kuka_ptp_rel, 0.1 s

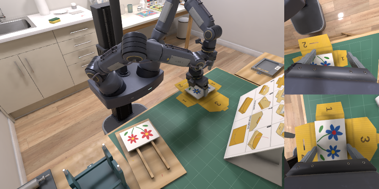R joints -26 61 29 81 -36 47 160, 424 210 30, 2 34 -94, 100 -6 0, 99. L joints 23 8 12 114 -24 60 -17, 357 317 83, -4 -2 -100, 33 94 -3, 104. Torso joints 416. Base. Camera 798 -456 637, -60 44 -67, 62 79 -4

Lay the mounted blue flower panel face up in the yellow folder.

R: PTP_REL {A1 -0.09, A2 0.05, A3 -0.03, A4 -0.04, A5 0.00, A6 -0.02, A7 0.05}
R: GRIP(93.4)
